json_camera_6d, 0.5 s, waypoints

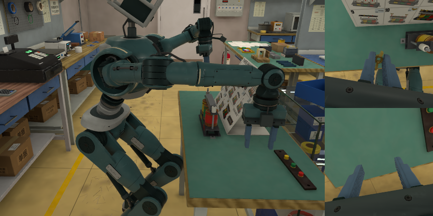R 288 108 818, -1 93 37, 99 5 -10, 57. L 221 -196 1349, 13 93 33, -30 36 -88, 14. Base. Camera 525, 0 -93 -37
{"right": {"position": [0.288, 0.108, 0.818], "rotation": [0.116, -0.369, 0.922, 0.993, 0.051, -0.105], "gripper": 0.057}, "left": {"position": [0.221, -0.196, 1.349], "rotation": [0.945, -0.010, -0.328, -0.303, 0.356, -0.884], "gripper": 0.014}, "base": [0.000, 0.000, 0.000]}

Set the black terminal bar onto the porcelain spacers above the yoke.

{"right": {"position": [0.288, 0.108, 0.818], "rotation": [0.116, -0.370, 0.922, 0.993, 0.049, -0.106], "gripper": 0.057}, "left": {"position": [0.221, -0.196, 1.349], "rotation": [0.945, -0.010, -0.328, -0.303, 0.357, -0.884], "gripper": 0.008}, "base": [0.008, -0.002, 0.069]}
